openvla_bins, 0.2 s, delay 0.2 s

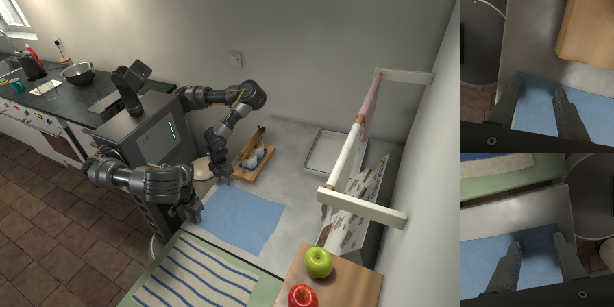R -156 288 1238, 14 74 66, -84 -26 47, 39. L -31 139 1377, 14 74 66, 84 26 -47, 40. Base. Camera 1026, -14 -74 -66

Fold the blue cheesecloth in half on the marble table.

128 129 129 128 128 128 92 128 129 129 128 128 128 93 128 128 128
